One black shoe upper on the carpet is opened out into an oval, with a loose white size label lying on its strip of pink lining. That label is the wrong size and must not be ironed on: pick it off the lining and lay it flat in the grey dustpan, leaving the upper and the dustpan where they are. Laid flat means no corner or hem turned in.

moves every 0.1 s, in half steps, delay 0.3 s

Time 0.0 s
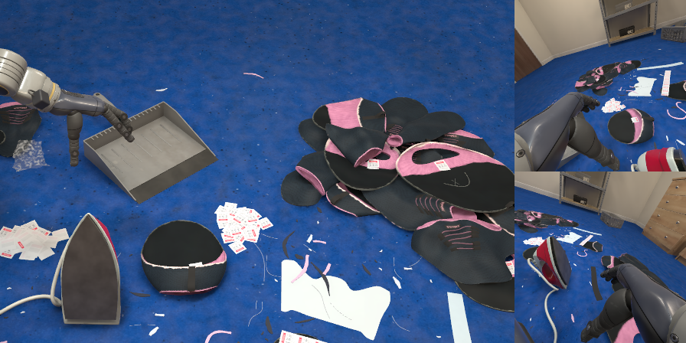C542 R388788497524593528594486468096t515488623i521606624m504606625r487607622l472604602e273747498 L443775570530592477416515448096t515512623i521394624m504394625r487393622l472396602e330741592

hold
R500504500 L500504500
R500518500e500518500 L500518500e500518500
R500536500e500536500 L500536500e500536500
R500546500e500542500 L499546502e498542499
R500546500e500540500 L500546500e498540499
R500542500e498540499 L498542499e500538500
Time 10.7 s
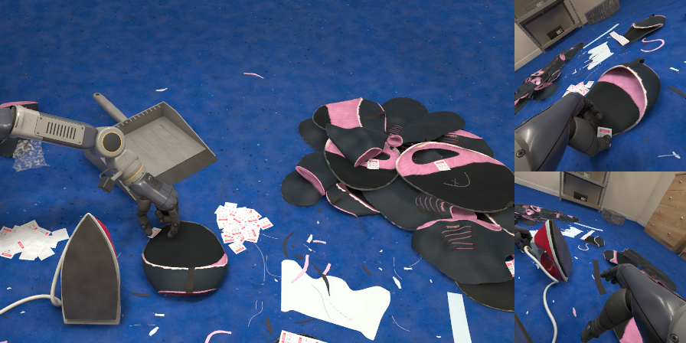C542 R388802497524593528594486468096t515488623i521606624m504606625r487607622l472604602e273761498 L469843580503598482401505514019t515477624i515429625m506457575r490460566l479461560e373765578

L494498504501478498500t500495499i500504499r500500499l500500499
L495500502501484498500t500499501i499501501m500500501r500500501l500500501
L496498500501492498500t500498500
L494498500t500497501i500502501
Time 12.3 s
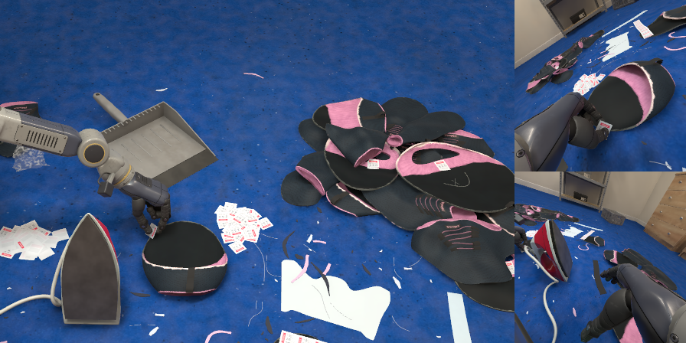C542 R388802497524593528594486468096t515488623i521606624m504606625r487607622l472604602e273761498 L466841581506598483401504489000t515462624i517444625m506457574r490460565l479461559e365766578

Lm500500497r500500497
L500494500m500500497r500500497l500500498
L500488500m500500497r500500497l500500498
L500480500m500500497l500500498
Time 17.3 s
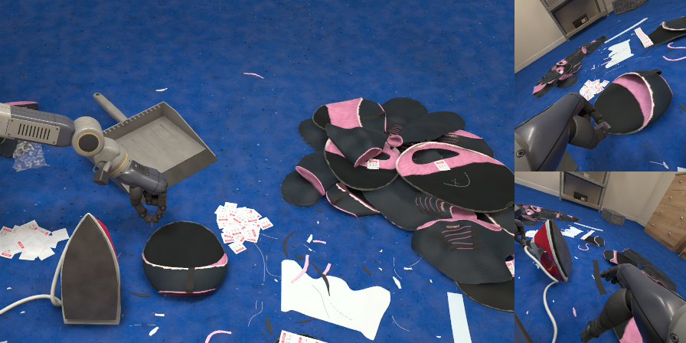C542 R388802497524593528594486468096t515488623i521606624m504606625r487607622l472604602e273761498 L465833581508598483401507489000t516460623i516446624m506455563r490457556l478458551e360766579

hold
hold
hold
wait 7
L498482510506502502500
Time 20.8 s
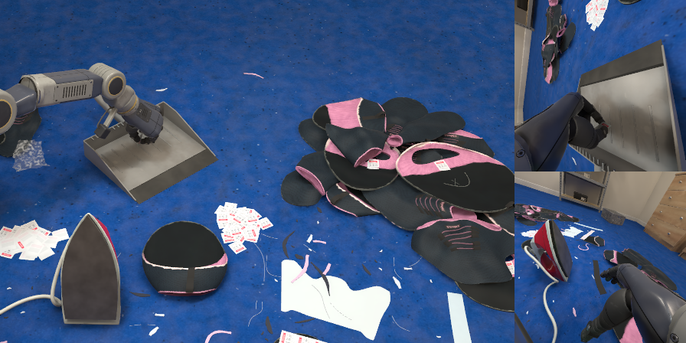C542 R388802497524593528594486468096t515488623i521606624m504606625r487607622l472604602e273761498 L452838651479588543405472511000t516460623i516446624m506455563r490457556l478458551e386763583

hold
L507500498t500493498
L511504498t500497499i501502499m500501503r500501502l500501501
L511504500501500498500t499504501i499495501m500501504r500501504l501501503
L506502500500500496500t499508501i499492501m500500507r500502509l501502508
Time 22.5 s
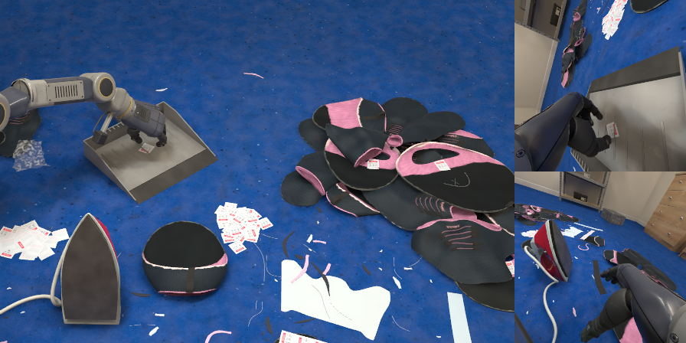C542 R388802497524593528594486468096t515488623i521606624m504606625r487607622l472604602e273761498 L457838650501591541401496511020t515478624i515429625m507456574r490459566l479460559e383764583

L481434487t501508500i500493500
L475424482t500504500i500497500
L472428479t500508500i500493500
L472438477t500503500i500497500
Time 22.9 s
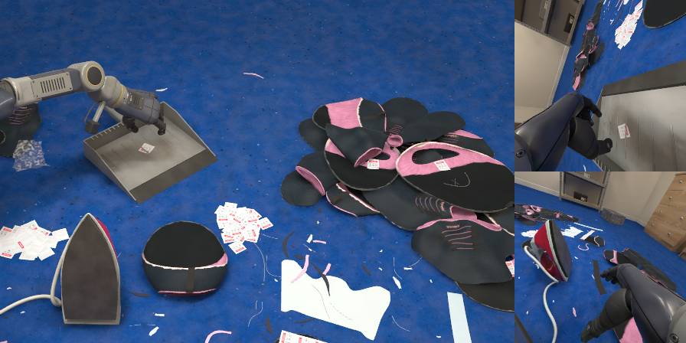C542 R388802497524593528594486468096t515488623i521606624m504606625r487607622l472604602e273761498 L456827649508591540401503511029t515483624i515422625m507456574r490459566l479460559e376765580

L473452480t500507500i500493500
L478468483
L488484491
hold
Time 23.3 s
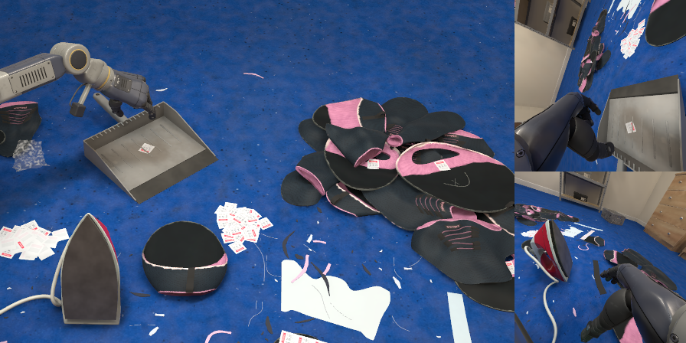C542 R388802497524593528594486468096t515488623i521606624m504606625r487607622l472604602e273761498 L450812644508591540401503511039t515490624i515416625m507456574r490459566l479460559e366766577

hold
hold
hold
hold
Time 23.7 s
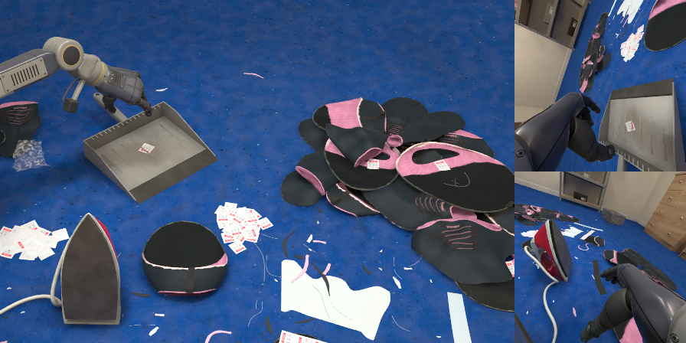C542 R388802497524593528594486468096t515488623i521606624m504606625r487607622l472604602e273761498 L448809642508591540401503511046t515494624i515412625m507456574r490459566l479460559e362766576

hold
hold
hold
hold
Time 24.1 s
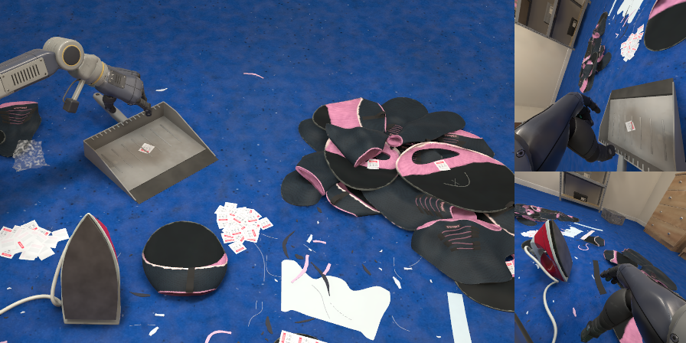C542 R388802497524593528594486468096t515488623i521606624m504606625r487607622l472604602e273761498 L448809642508591540401503511046t515495624i515412625m507456574r490459566l479460559e362766576

hold
hold
hold
hold
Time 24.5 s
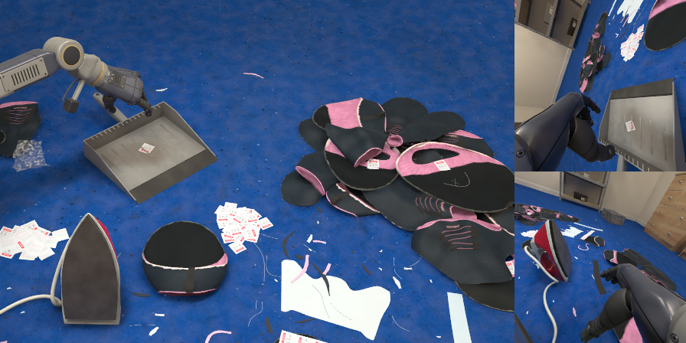C542 R388802497524593528594486468096t515488623i521606624m504606625r487607622l472604602e273761498 L448809642508591540401503511046t515495624i515412625m507456574r490459566l479460559e362766576

done
